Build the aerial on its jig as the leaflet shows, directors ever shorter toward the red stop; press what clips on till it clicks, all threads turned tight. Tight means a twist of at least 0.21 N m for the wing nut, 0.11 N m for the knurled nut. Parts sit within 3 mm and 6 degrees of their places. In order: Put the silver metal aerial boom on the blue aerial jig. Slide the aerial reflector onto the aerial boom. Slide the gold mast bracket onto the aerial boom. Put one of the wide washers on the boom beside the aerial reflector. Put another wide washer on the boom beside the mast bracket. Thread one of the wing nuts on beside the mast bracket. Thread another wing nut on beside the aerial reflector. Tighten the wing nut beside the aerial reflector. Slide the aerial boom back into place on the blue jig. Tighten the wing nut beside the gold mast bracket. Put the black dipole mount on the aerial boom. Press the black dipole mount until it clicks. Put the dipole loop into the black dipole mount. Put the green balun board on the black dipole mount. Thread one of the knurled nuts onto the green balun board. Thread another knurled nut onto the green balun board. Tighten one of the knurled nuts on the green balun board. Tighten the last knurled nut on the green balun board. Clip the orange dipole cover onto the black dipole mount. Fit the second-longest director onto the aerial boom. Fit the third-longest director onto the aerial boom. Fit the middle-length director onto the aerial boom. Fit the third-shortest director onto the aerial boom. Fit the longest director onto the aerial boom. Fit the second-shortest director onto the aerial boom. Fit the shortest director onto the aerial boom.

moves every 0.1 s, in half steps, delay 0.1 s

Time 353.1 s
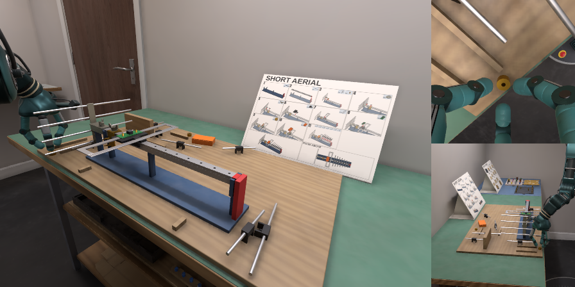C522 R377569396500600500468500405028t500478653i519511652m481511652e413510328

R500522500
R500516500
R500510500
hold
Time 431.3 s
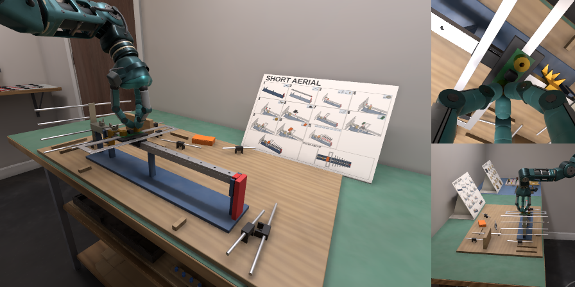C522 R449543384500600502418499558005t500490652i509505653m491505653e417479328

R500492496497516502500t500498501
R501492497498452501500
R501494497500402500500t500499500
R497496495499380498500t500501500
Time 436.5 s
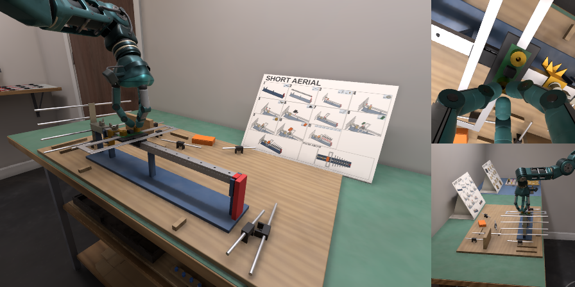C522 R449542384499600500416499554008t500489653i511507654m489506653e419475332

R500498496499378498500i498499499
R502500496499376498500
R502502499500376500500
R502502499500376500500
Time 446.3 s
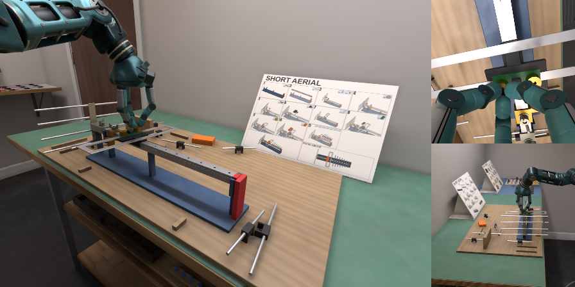C522 R448542384500600499407500464006t500489653i509505652m491505653e415490316

R502500499502394499500
R502500499502440499500
hold
hold
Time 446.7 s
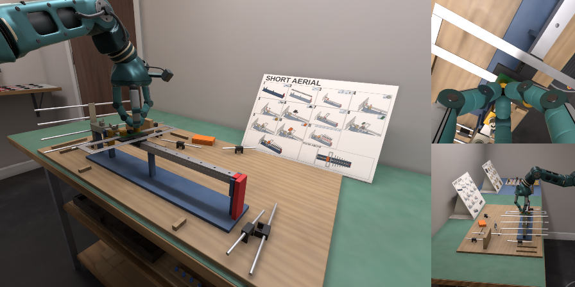C522 R449542383501600500444501417006t500489653i510506652m491505653e416495307

hold
R500508500
R502514499498508501500
R501512497499546503500
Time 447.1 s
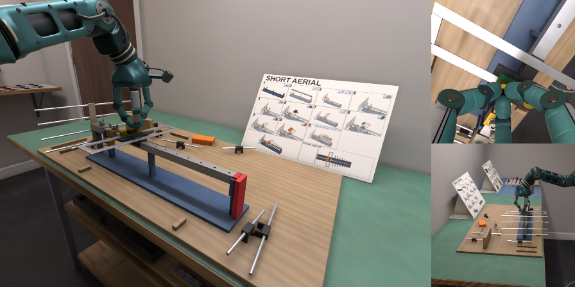C522 R449543384501600500443501418006t500489653i510506652m491505653e416495307

R501510497498590501500
R500510500498616501500
R501510502499626498500
R501510502499628498500
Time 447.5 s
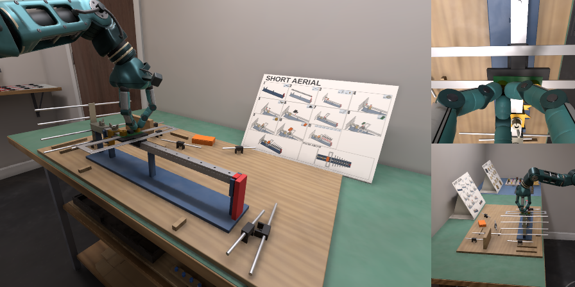C522 R449543383499600501402500478005t500489652i510506652m491505652e415490316

R502510499497626499500
R502508499497616499500
R502508499497604499500
R502506499498584501500
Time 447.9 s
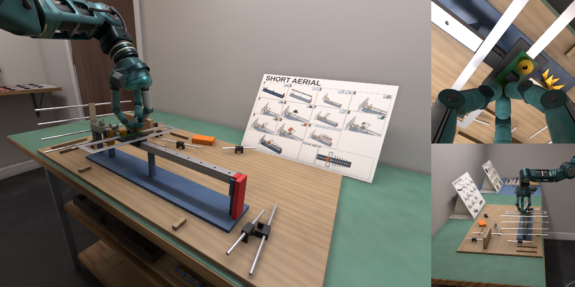C522 R449543384501600501418500557005t500490652i510506652m491505652e418476330

R501496497498548501500
R501492497498500501500i499499500
R500492500498446501500
R499496498500406500500
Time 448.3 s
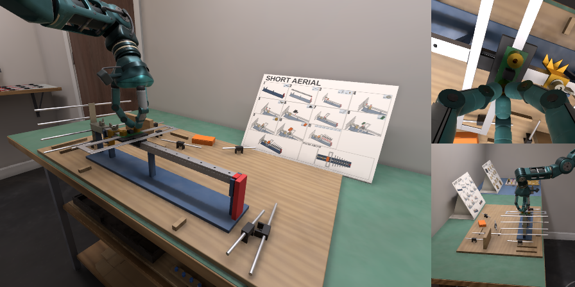C522 R449542384499600500420499560005t500489653i509505652m491505653e418476331

R498498497500384500500
R500500496499378498500
R502500499501376497500
R502502499502376499500
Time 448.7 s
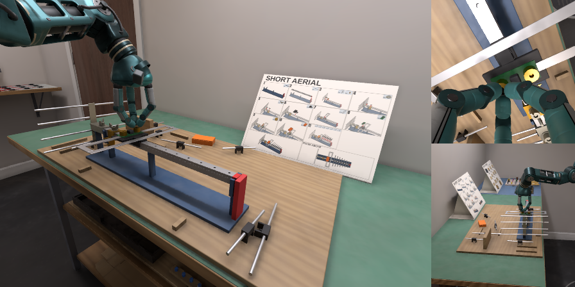C522 R449542383500600500402500479005t500489653i509505652m491505653e415490317

R502500499500374500500
R502502499500386500500
R502510499502430499500
R500516500503484501500
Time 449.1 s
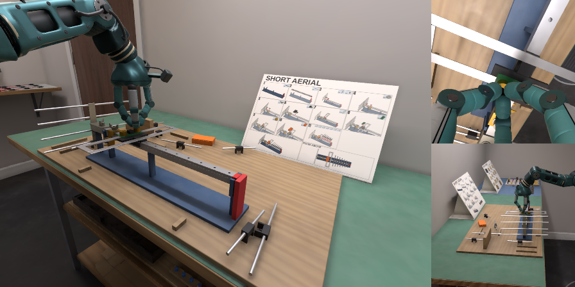C522 R449542383501600500440500420005t500489653i509505652m491505653e416494309

R499514498501548502500
R499514498499596503500
R503512501498620501500
R504510502497626499500m497502502
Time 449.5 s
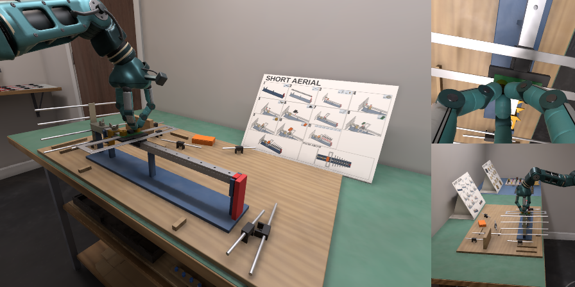C522 R448543383499600501414500449003t500489653i509505652m493504651e415494310

R503510501497628499500
R503510501497626499500m496502503
R504510500497616499500m495503503
R503510498497606499500
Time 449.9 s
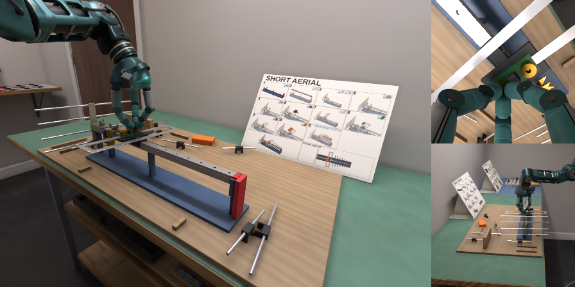C522 R448543384500600501409499542003t500490652i509505652m493504651e417480327

R503506498497584499500m494503503
R502496496497546499500
R502492496497496499500m494504504
R501494497497440499500m498501501
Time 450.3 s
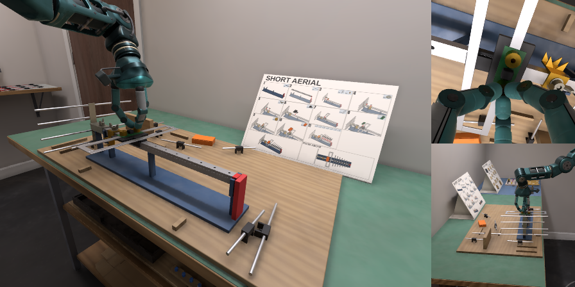C522 R449543384500600501428500569007t500489652i510505653m488507654e419473333

R499496498500402500500m502499499
R498498497500384500500
R500498496500378500500m502499499
R501500497499376498500
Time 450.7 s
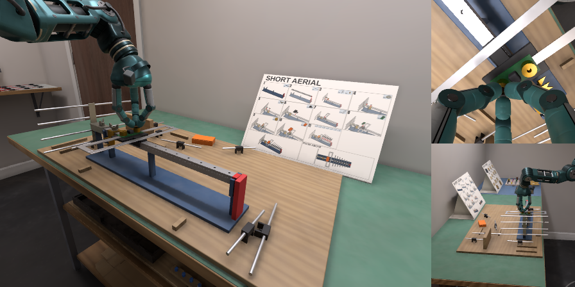C522 R449542384499600500401499510006t500489653i509505653m490506653e416484323

R502502499501376497500
R502502499502376499500
R502502499500390500500
R502510499502434499500
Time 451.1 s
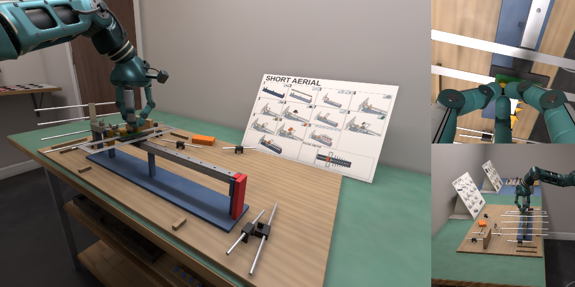C522 R449542383501600499435500424006t500489653i509505653m490506653e416495309

R502516499501490502500
R501514497499554503500
R500510500498598501500
R500510500500620500500
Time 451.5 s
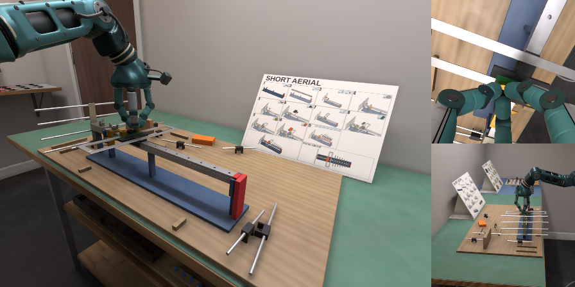C522 R449543383500600500425500434005t500489653i509505652m490506652e416494309

R500510500500626500500
R500510500498628501500
R501510502497626499500
R500508500497616499500
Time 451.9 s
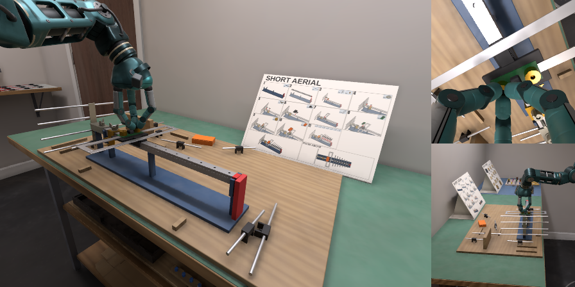C522 R449543384500600502403499526005t500490652i510506652m491505652e416483324

R500508500497604499500
R502504499497578499500
R502496499497542499500
R502492499498490501500
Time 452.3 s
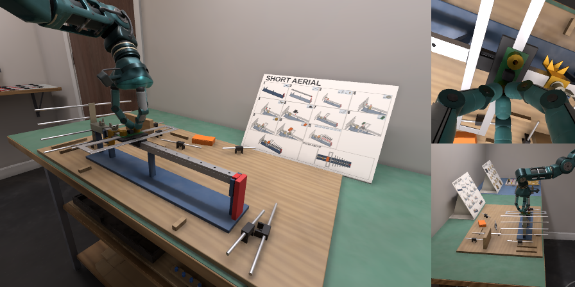C522 R449543384501600501430500571005t500490652i510506652m490506653e419473333

R502492499498436501500
R500496496500400500500
R498498497499384498500
R498500497499376498500
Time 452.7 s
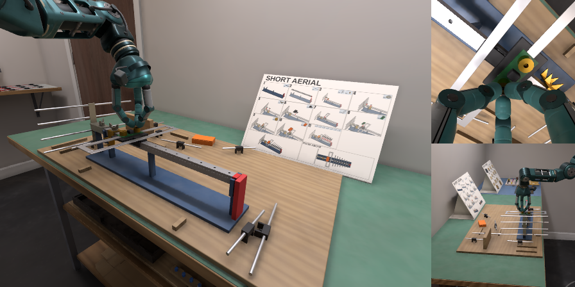C522 R449542384499600500405499530006t500489653i509505652m490506653e417481327

R499500498500374500500
R503502498500376500500
R503500498502376499500
R502500499502394499500
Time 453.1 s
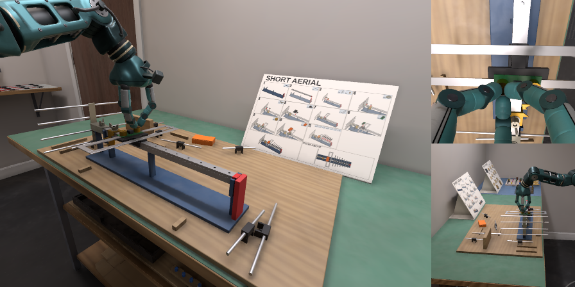C522 R449542384500600499417499444006t500489653i509505652m490506653e415492313

R502500499502440499500
hold
hold
hold
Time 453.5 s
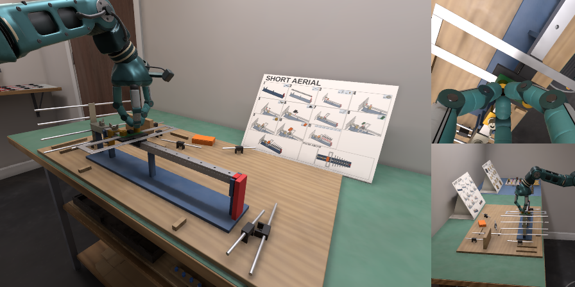C522 R449542383501600500444501417006t500489653i509505652m490506653e416495308

R500510500
R500516500500508500500
R499514498498546501500
R499510498498590501500
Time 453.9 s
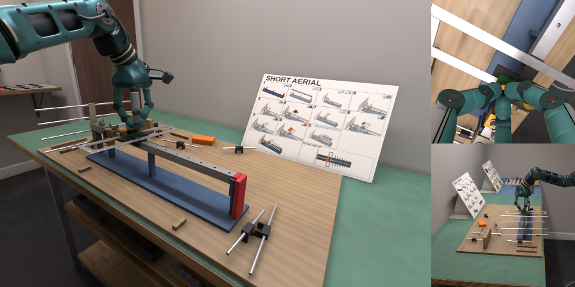C522 R449543383501600500439501421005t500489653i509505652m490505652e416495308

R500510500498616501500
R501510502500624500500
R501510502499628498500
R501510502499626498500
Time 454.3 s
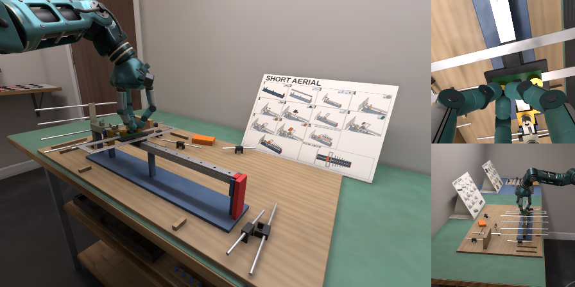C522 R449543383499600501400499500005t500490652i509505652m491505652e415487319

R501508502497616499500
R502508499498606501500
R502506499498586501500
R502496499497548499500
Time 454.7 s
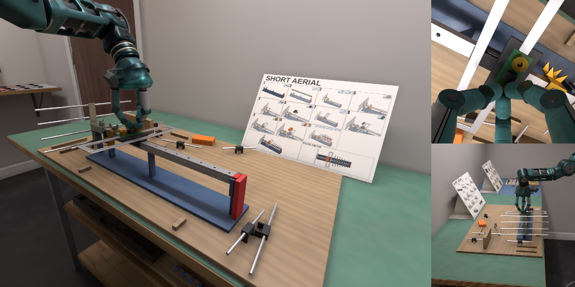C522 R449543384500600501426499568005t500490652i510506652m491505652e419473333

R502492499497500499500
R500492500500444500500
R499496498500404500500
R498498497500384500500
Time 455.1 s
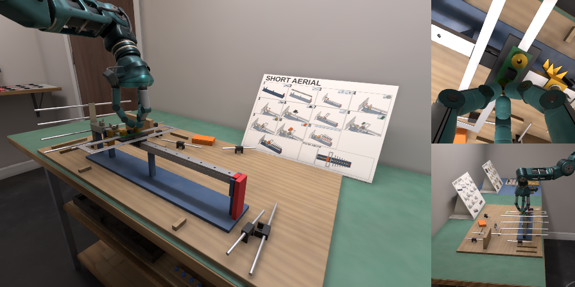C522 R449542384500600500415500552005t500489653i509505653m491505653e418476331

R499498498500378500500
R501500497500376500500
R503502498502376499500
R502502499502376499500
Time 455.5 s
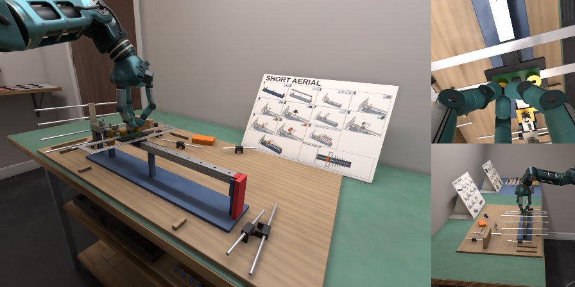C522 R449542383499600499405499468005t500489653i509505653m491505653e415490317

R502502499502388499500
R502508499502430499500
R500516500500484500500
R499514498498548501500
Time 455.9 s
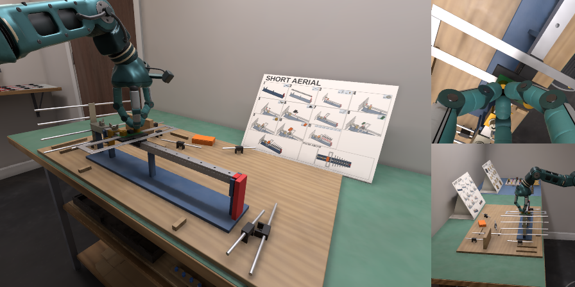C522 R449543384501600500442501419005t500489653i509505653m491505652e416495308

R499512498498594501500
R501512502500618500500
R504510502500626500500
R503510501500628500500m496502503
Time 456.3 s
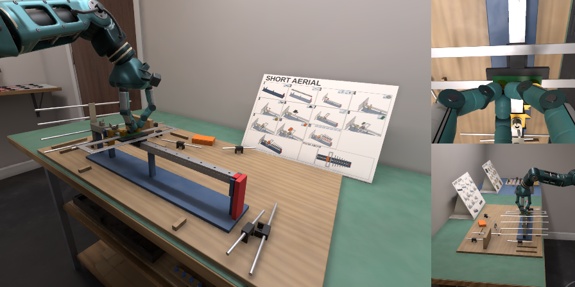C522 R448543383499600501402500480003t500490652i509505653m493504651e415490316

R503510501497626499500
R503510501497616499500m495503503
R503510498497606499500m495503504
R503506498497584499500m494503504
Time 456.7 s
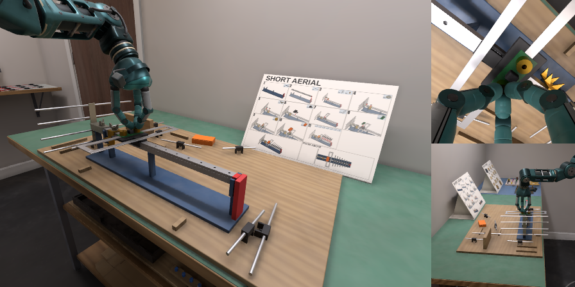C522 R449543384500600502418499558003t500490652i510506653m493504651e418476330

R502496496497546499500t500498501m494504504
R502492496497496499500m493504504
R502494499497440499500m494504503
R499496498497402499500t500501500m500500499
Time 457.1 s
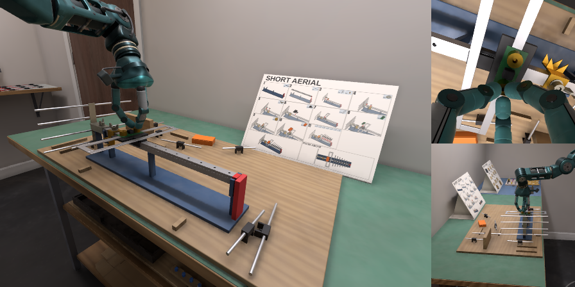C522 R449542384500600501419499558008t500488653i509505653m487507655e418476330

R497498495500384500500t500501500m503498498
R500500496500378500500
R502500496500376500500
R502500499502376499500
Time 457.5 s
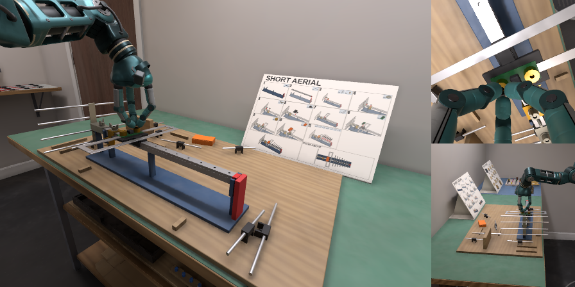C522 R449542383499600500401499488006t500489653i509505653m490506653e415487320

R502502499502376499500
R502504499502390499500
R502510499502434499500
R500516500500492500500
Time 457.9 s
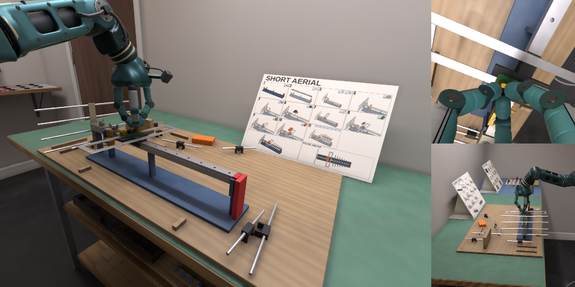C522 R449543384501600500443501418006t500489653i509505653m490506653e416495308

R499514498498554501500
R499510498498598501500
R500510500500620500500
R501510502500626500500
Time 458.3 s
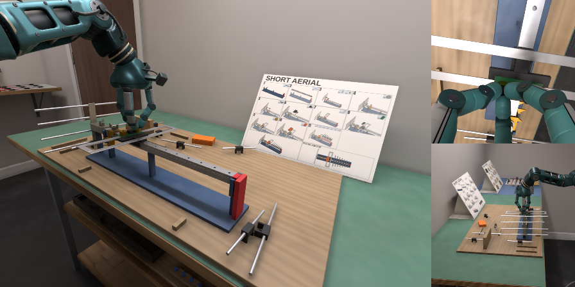C522 R449543383500600501408500461005t500489653i509505652m491505652e415492313

R501510502498628501500
R501510502498626501500
R501510502497616499500t500499500i500500501
R500510500497604499500
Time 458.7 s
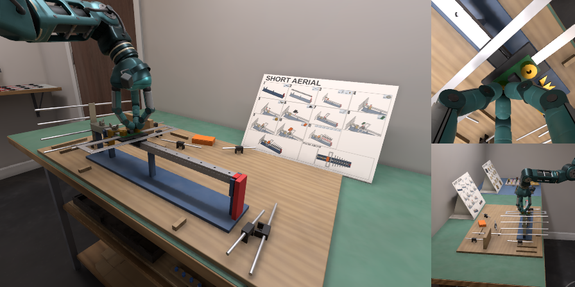C522 R449543384499600501407499536005t500490652i509505652m491505652e416483324

R502504499497578499500
R502496499497542499500
R502492499497490499500
R502492499499436498500
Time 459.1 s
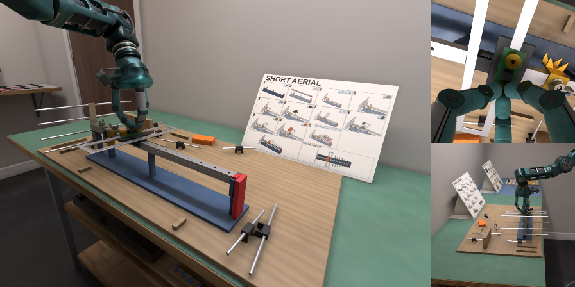C522 R449543384500600501430500572006t500489652i509505653m490505653e420471334

R500496496500398500500
R500498496500382500500i500500499
R498500497499378498500i500500499
R499500498499376498500
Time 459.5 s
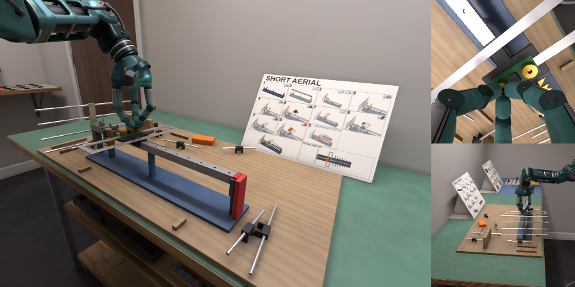C522 R449542384499600500400499508006t500489652i509505653m490506653e416484323

R502502499500376500500
R504500500502376499500
R503500498502394499500
R502500499502440499500
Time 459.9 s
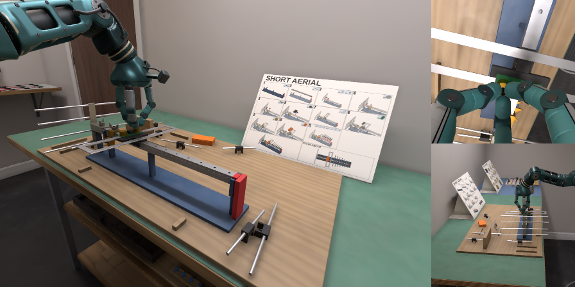C522 R449542383501600500436500423006t500489652i510506652m490506653e416495308

R500500500501480502500
hold
hold
R500510500
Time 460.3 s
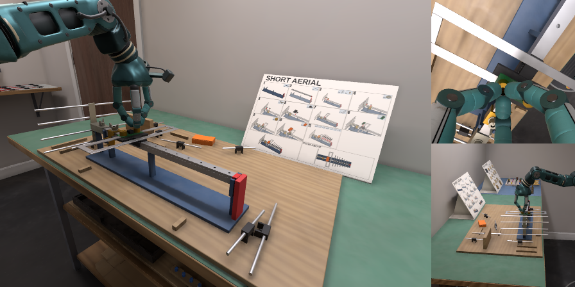C522 R449542384500600500444500417006t500489652i510506652m490506653e417495308

R499516498500508500500
R498514497500548500500
R498510497498590501500
R500510500498616501500
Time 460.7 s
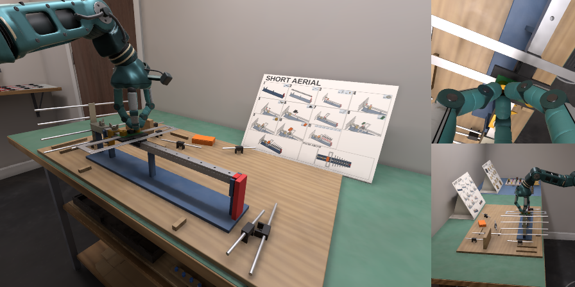C522 R449543383499600501421500439005t500489652i509505652m491505652e415494310

R501510502497624499500
R500508500499628498500
R502508499499626498500
R502508499497616499500
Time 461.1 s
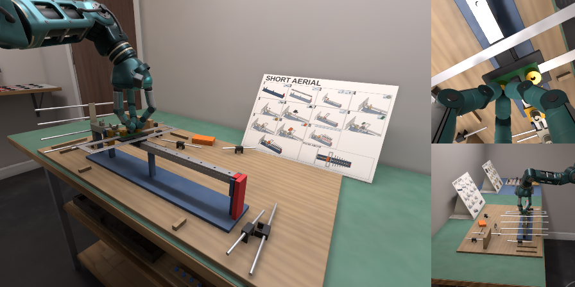C522 R448543384500600501401500512005t500489652i510506652m491505652e415487319

R502508499498606501500t500500501
R501504497498586501500i499500501
R501496497498548501500
R501492497498500501500
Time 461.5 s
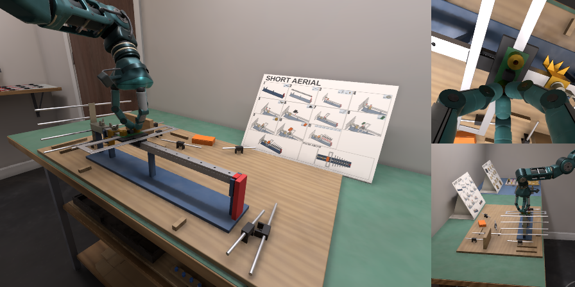C522 R449543384500600501430500571005t500490652i510506653m491505653e419473333

R499492498498444501500
R499496498500404500500
R498498497499384498500
R501500497499378498500
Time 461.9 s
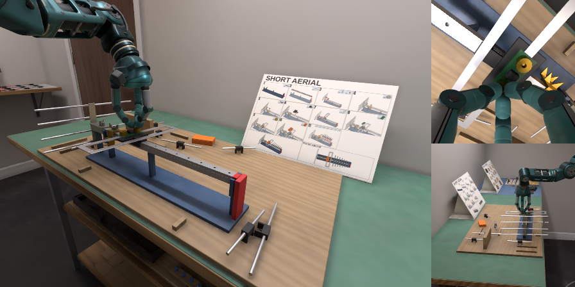C522 R449542383500600500403499523005t500490653i509505653m491505653e416484323

R500500500500376500500
R502502499500376500500
R502502499502376499500
R502502499502388499500
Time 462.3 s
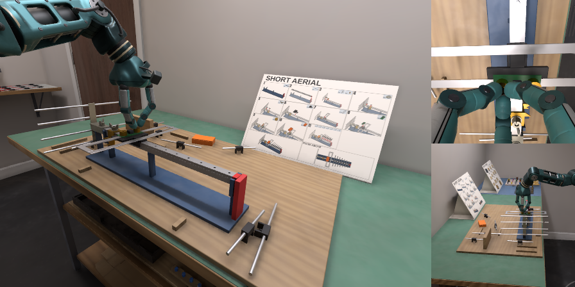C522 R449542383500600499415499448005t500490653i509505653m491505653e415492313

R502508499502430499500
R500516500501484502500
R499514498501548502500
R499510498501594502500i500500499
